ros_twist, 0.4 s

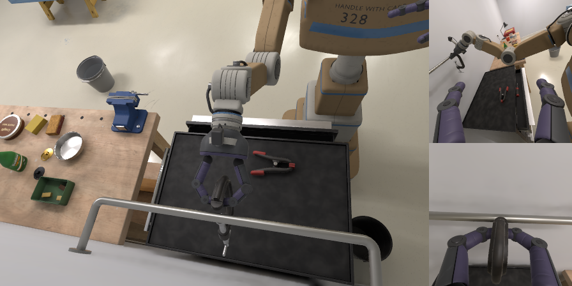R 732 -353 557, 96 0 -28, 0 -100 0, 0, tips 0 -7 129, 0 3 129. L 276 6 552, 26 -92 -29, -92 -15 -36, 126, tips 0 75 146, 0 -74 147. Camera 806 -251 1029, -39 -25 -89, -17 97 -20

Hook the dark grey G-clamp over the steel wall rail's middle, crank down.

right_twist: {linear: {x: 0.001, y: -0.001, z: 0.045}, angular: {x: 0.01, y: 0.04, z: 0.00}}
right_gripper: {position: 0.000}
right_thumb: {thumb_x: 0.000, thumb_y: 0.000, thumb_z: 0.000}
right_index: {index_x: 0.000, index_y: 0.000, index_z: 0.000}
left_twist: {linear: {x: 0.000, y: 0.000, z: 0.000}, angular: {x: 0.00, y: 0.00, z: 0.00}}
left_gripper: {position: 0.126}
left_thumb: {thumb_x: 0.000, thumb_y: 0.000, thumb_z: 0.000}
left_index: {index_x: 0.000, index_y: 0.000, index_z: 0.000}
